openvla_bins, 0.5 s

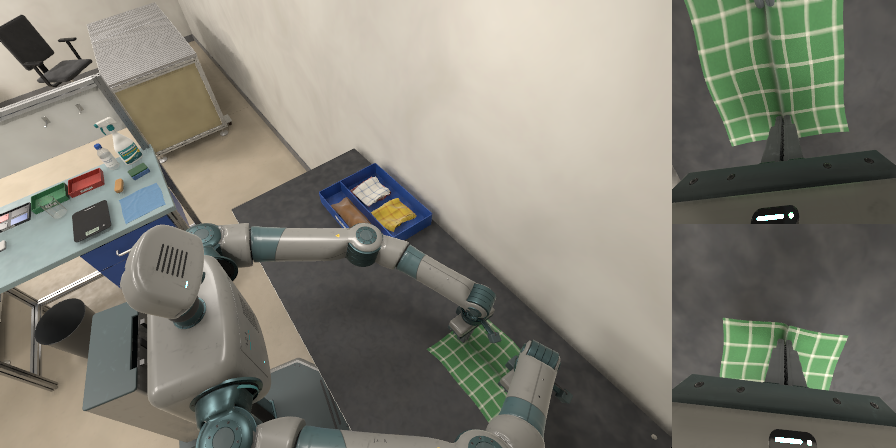R 506 478 1002, 14 63 77, -85 48 -24, 2. L 411 364 1112, 13 62 77, -85 47 -24, 2. Base. Camera 1150, -13 -63 -77

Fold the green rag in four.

125 113 110 128 128 128 0 125 113 109 128 128 128 6 128 128 128
